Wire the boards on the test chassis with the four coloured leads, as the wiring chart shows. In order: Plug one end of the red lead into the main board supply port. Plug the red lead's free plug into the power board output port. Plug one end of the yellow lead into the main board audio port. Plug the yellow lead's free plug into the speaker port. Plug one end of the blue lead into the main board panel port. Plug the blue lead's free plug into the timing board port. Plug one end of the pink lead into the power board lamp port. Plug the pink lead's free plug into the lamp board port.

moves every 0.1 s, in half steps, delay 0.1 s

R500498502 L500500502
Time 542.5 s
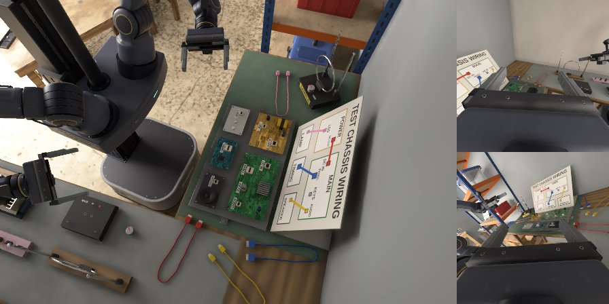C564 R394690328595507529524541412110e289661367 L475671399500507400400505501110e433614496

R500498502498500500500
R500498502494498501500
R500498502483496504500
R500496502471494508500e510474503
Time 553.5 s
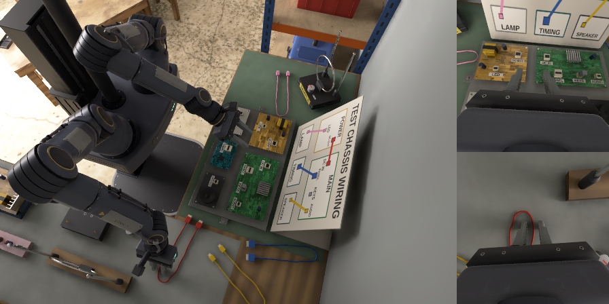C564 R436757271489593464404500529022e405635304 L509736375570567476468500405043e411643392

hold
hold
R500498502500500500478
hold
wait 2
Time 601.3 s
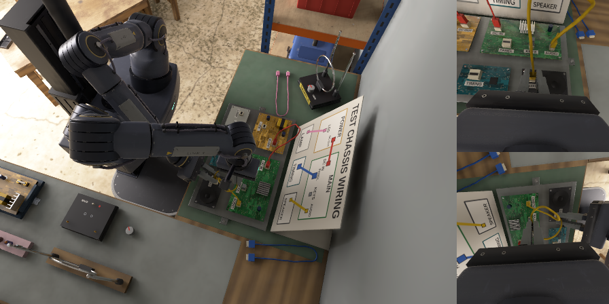C564 R498720331498600493405500531002e428631320 L480745343570567476468499405013e400647391

L500502500500500500500
L502506502502500500500
L500508502
L500508500
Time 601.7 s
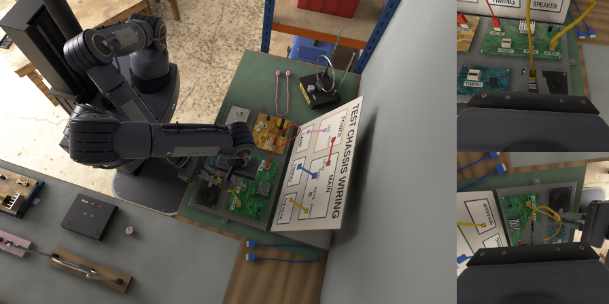C564 R498720331498600493405500531002e428631320 L481746343570567476468500405013e404645391

L500510500
L500510502
L502512502
L502516502
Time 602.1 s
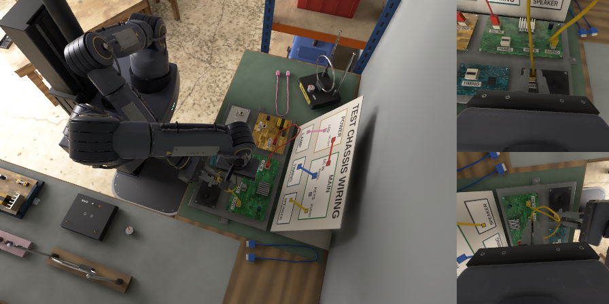C564 R498720331498600493405500531002e428631320 L481747343570567477468500405013e404647390

L502516502
L502516502
L502520502
L502526502
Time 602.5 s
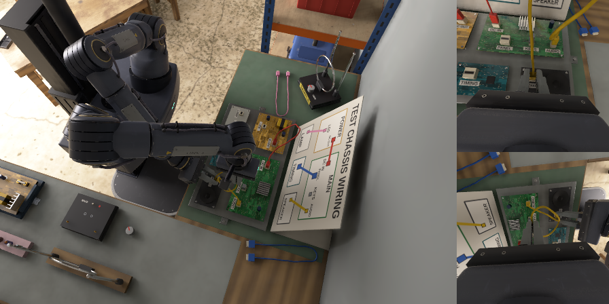C564 R498720331498600493405500531002e429631320 L481749343571567476468500405013e403648389

L502530502
L502536502
L500500502502500502500
hold
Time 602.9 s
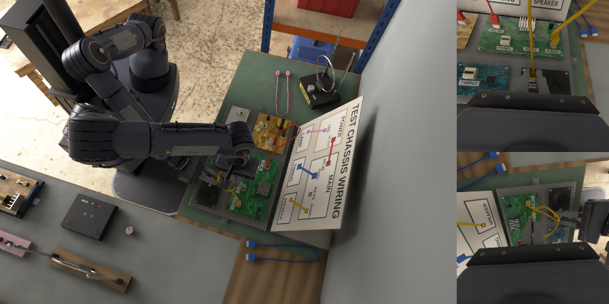C564 R498720331498600493405500531002e429631320 L481749343572565476469500405013e401650389

hold
L500498502
hold
hold
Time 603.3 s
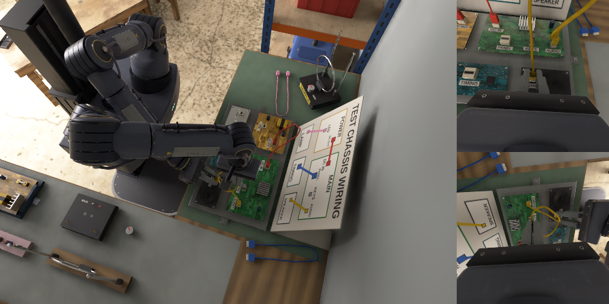C564 R498720331498600493405500531002e428631320 L481749343571567477469500405013e403648389

L500496502500502502500
hold
hold
L499496504500500498500
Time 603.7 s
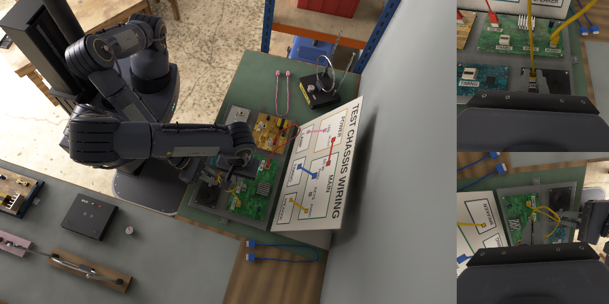C564 R498720331498600493405500531002e428631320 L481749343570568476468500405013e404647389

hold
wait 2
R500500502500500500511 L499496504500500498510
L499496504500500498507
hold
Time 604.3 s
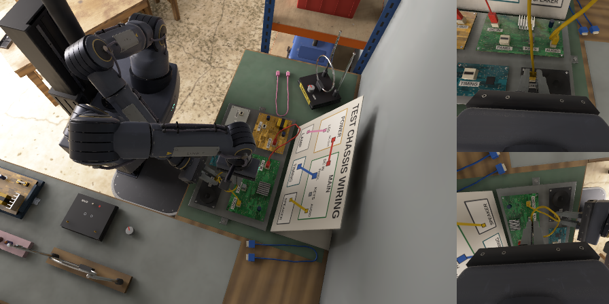C564 R498720331498600493405500531002e428631320 L481749343570567476468500405013e404648389

hold
hold
hold
hold
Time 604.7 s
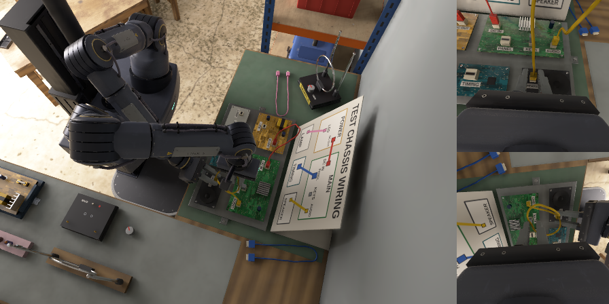C564 R498720331498600493405500531013e429631320 L481748343570567476468501405020e403648390

hold
Le516492500
Le540482502
Le560476505
Le568476508
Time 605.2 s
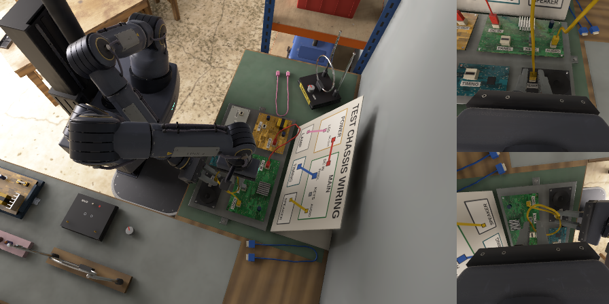C564 R498720331498600493405500531013e429631320 L481749343570567477468501405020e407646390

Le575478509
R497496504 Le579482510
Le585488513
Le589494513
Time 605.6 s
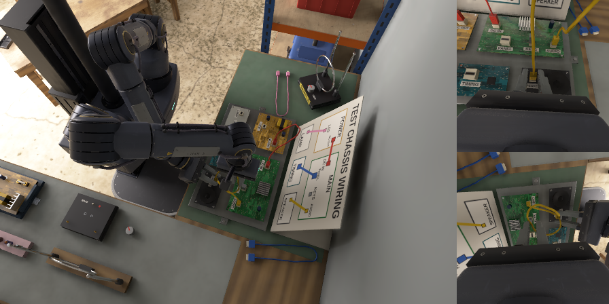C564 R498720331498600493405500531013e428631320 L481748343570567477468501405020e422641392

Le589500515
Le586506517
Le586514517
Le584520519
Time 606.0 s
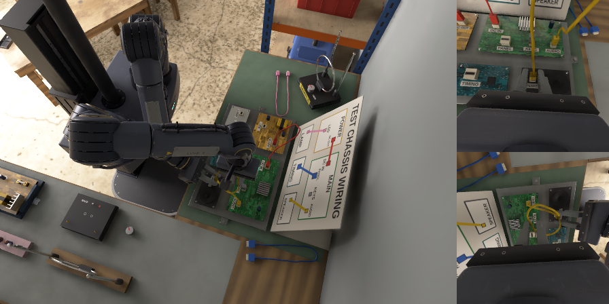C564 R498720331498600493405500531013e428631320 L481748343570567477468501405020e441641395

R500484502500500500509 L491488505500500500529e562510519
R500460502 L478468511e521486521
R501430492500504498500 L466444527
R506410477505510497500 L464428553
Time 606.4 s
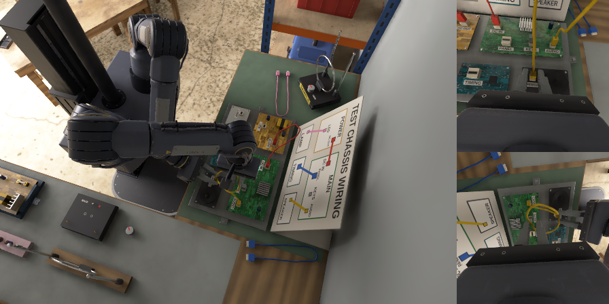C564 R498716331498600493405500531013e427630321 L479745343570567477468501405020e453642399

R515414454511522494500 L483434576
R524434431515534492500 L510456597
R529460415520542491500 L535480604500498502500
R532480408520546487500 L551492605
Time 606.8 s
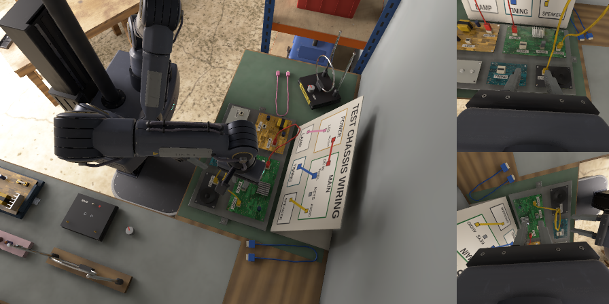C564 R501699321502600500411501546022e423628320 L476733358570567476467500405049e452629412

R533494402518546485500 L558502585
R534506404517544482500 L561512554500500500500
R540518409515544482500 L551518522
R545532414515546480500 L538516504
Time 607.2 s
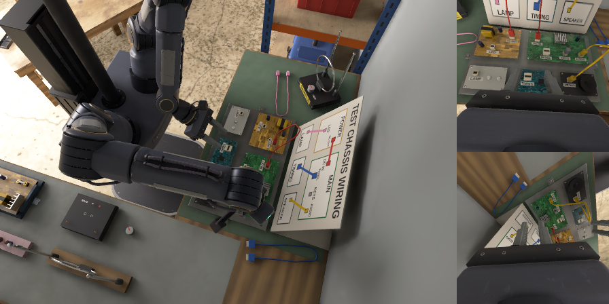C564 R509697301514598512431501572022e425634313 L487733375570567476468500405049e458624424

R547548426513546480500 L523510497
R547560440509544477500
R551572457507546477500
R551578471507546477500
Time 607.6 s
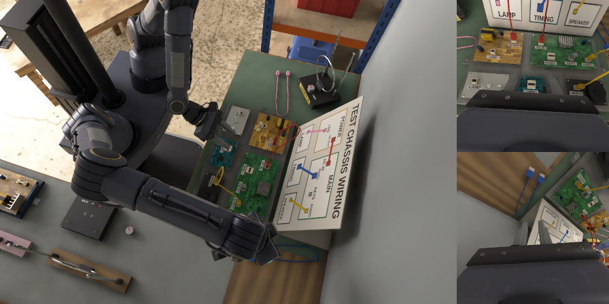C564 R519707284533593514459500591022e428643306 L493736375570568476468500405049e461626424

R551586481505540479500
R552590488503530482500
R555594494502518488500
R557598496
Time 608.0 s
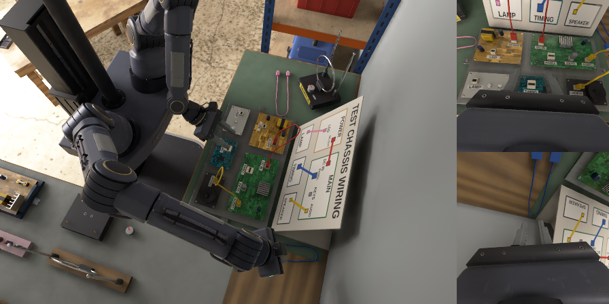C564 R530725278549587507486500599022e432652303 L493735375570567476468500405049e461626424

R552592502
R545576507
R531552507
R521536507
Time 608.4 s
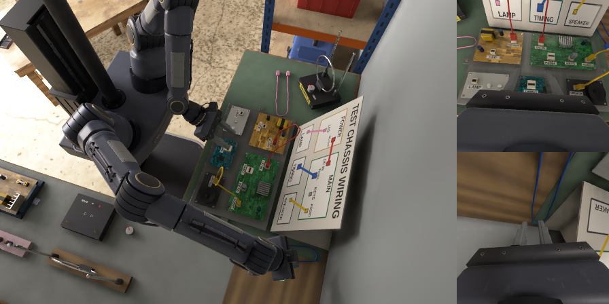C564 R541745277551586506490499599022e443668303 L493736375570568476468500405049e461626424

R511518506
R503506505
hold
hold
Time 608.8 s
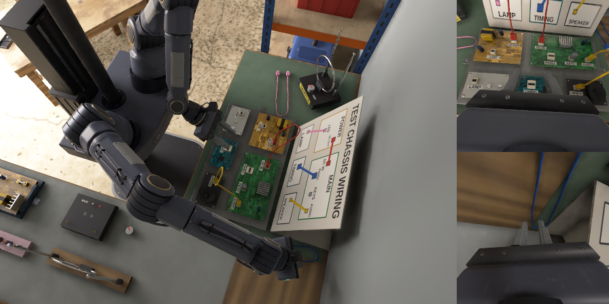C564 R544750278551586506489500599022e446674304 L493735375570567476468500405049e461626424

hold
R499500504500502500500
R502502502
R504506503500502500500
R504508503500504500500
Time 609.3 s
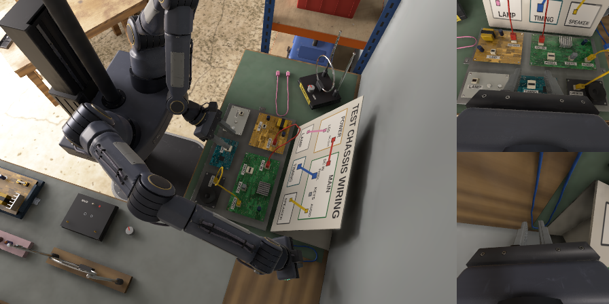C564 R545751278551586505490500600022e446674304 L493735375570567476468500405049e461626424

R502508502
R502506500498504500500
R502506500
R502508502500504500500
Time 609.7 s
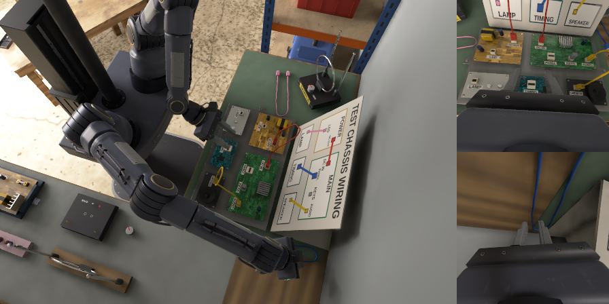C564 R546753278551586503493500600022e447676305 L493735375570567476468500405049e461626424

R502508502
R502508502500504500500
R502506502
R501508504
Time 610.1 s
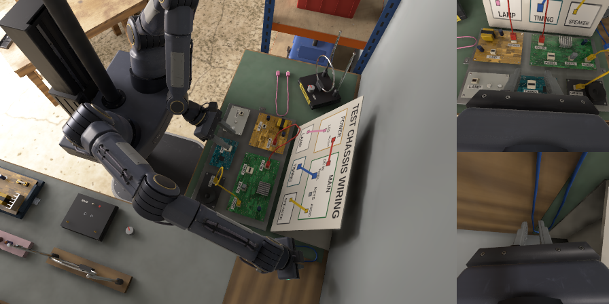C564 R546755278551586502496500600022e448677306 L493735375570568476468500405049e461626424

R500508502
R500508502
R500508502
R498498502
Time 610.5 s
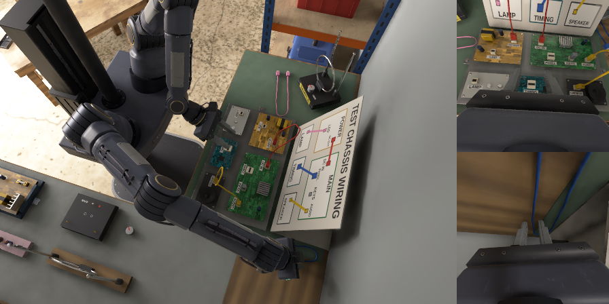C564 R547757278551586502496500600022e449679306 L493735375570567476468500405049e461626424

hold
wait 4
R499498504500500500478
hold
hold
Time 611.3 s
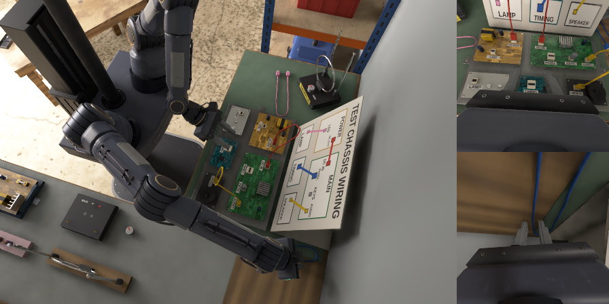C564 R547757278551586503496500600022e449679306 L493735375570567476468500405049e461626424

hold
hold
hold
hold
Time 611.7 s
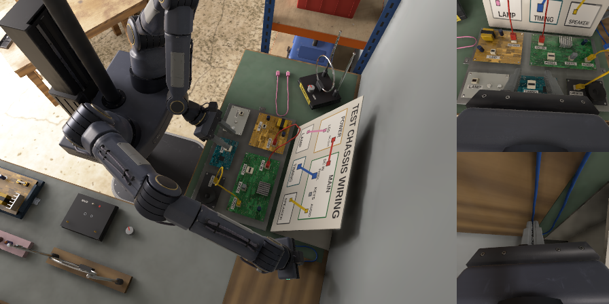C564 R547757278551586503496500600002e449679306 L493735375570567476468500405049e461626424

hold
R492476501
R486454502
R477428503
R473410504
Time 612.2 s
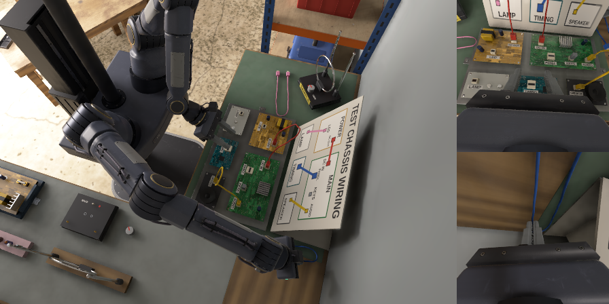C564 R545751278551586502496500600002e447675305 L493735375570567476468500405049e461626424

R469394503
R465386505500506502500
R465382505501524506500
R463378503502542510500
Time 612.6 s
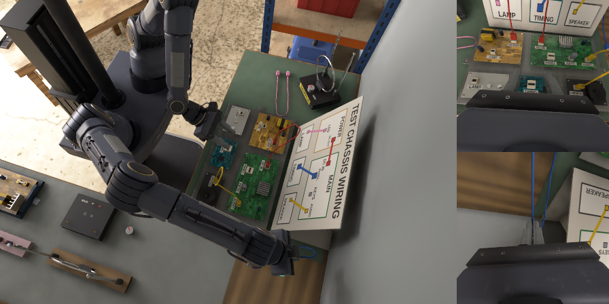C564 R538729278551586500500500600002e440657305 L493736375570568476468500405049e461626424

R463380503502550512500
R465382503502552512500
R465382507504554513500
R463380515506554513500
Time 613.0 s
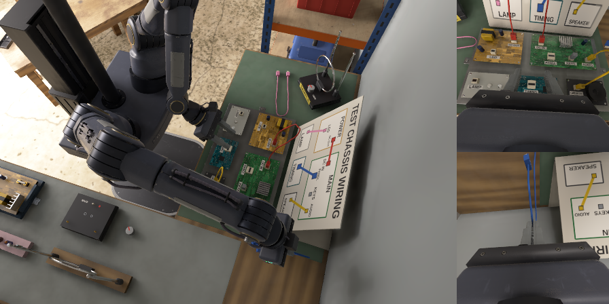C564 R531703278541590485535499594002e436640316 L493735375570567476468500405049e461626424

R464382525506552511500
R466388537506552511500
R469398556505552505500
R472410577504552501500
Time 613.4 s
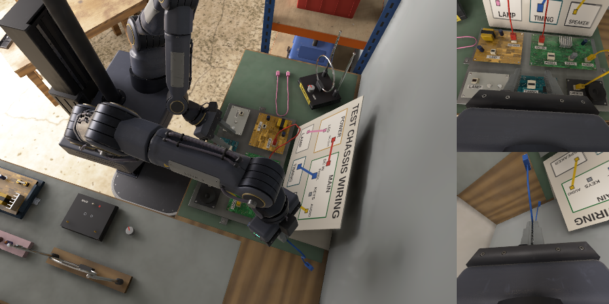C564 R524679284526594477569499573002e436632326 L493736375570567476468500405049e461626424

R476432595508552501500
R480452608514552502500
R479470616516552504500
R472480619516552504500
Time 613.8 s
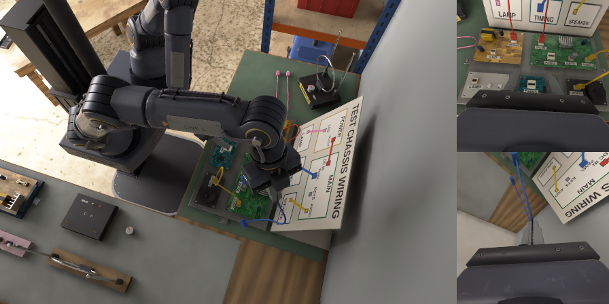C564 R519666304516596475591496541002e435625338 L493735375570567476468500405049e461626424

R468490621516552502500
R464496622518552501500
R464502622518552501500
R468508621518550499500
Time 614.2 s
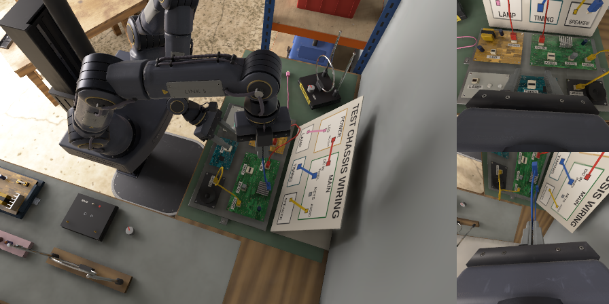C564 R512664329506598483600494504002e432620347 L493735375570567476468500405049e461626424

R472514623516550498500e478484523
R476516620514544500500
R483520613509528505500
R490524598505510509500
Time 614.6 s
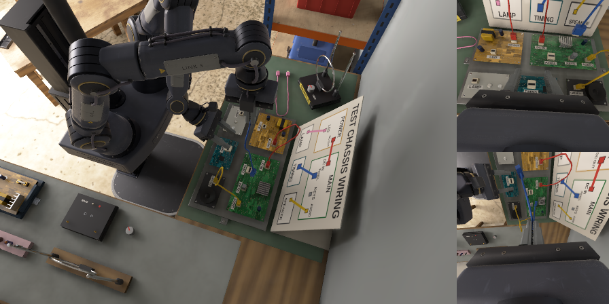C564 R506667355502600492595496470002e427617353 L493735375570567476468500405049e461626424

R491528586
R493530574502500502500
R493528558
R496528544
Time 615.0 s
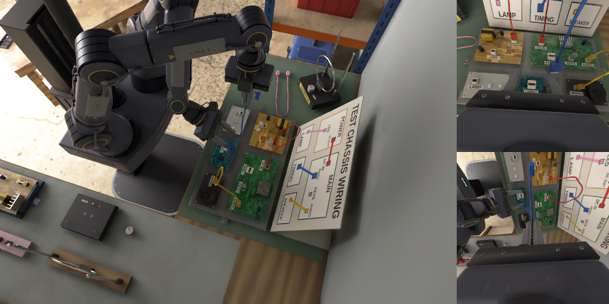C564 R505674372497600493595500468002e429617359 L493735375570568476468500405049e461626424

R497522532
R497516522
R496508512
R497502504
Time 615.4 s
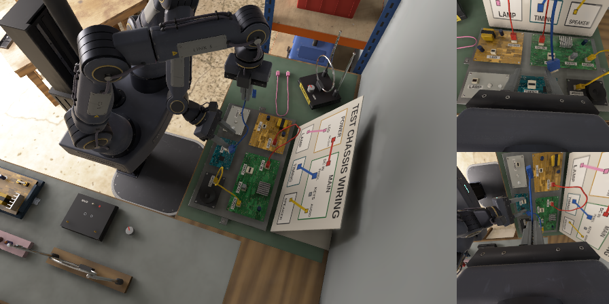C564 R504678378497600493595500468002e430617362 L493736375570568476468500405049e461626424

hold
hold
hold
hold
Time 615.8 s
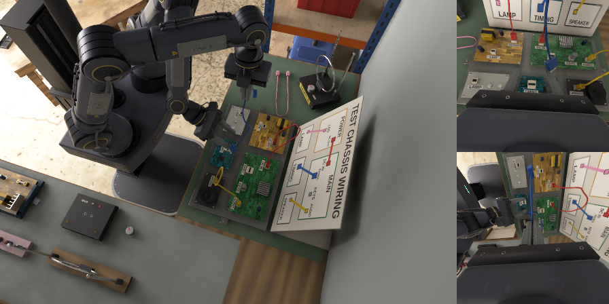C564 R504678378498600494595500468002e430617362 L493735375570568476468500405049e461626424

hold
R498500500
hold
R498498500
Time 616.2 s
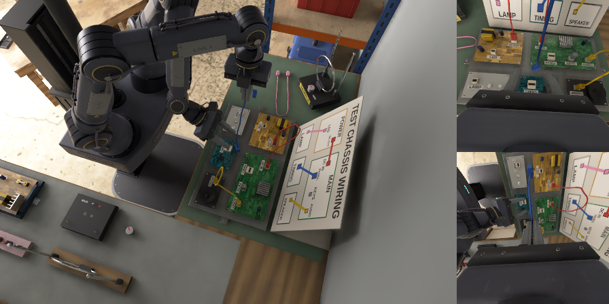C564 R504679378498600494595500468002e430617362 L493735375570567476468500405049e461626424

hold
hold
hold
hold
